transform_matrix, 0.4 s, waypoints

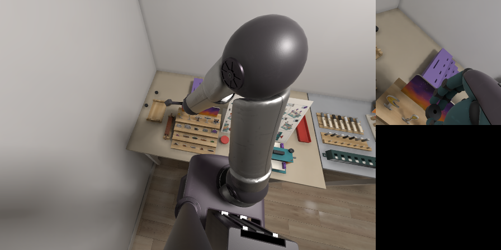R 404 234 227, 0 0 -100, 99 11 0, 18, tips 15 29 124, 24 63 126, 7 62 125, -10 43 56, -22 41 51. Base. Camera 2 167 880, 42 8 -90, 19 -98 0
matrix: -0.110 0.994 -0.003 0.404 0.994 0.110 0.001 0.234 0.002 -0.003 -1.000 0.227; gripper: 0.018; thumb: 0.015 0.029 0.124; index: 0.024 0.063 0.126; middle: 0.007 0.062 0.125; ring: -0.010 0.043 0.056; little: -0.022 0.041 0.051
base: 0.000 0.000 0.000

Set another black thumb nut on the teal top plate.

matrix: 0.120 0.993 -0.004 0.448 0.993 -0.120 -0.002 0.078 -0.002 -0.004 -1.000 0.272; gripper: 0.004; thumb: 0.016 0.037 0.122; index: 0.023 0.058 0.124; middle: 0.006 0.058 0.124; ring: -0.011 0.043 0.056; little: -0.021 0.041 0.052
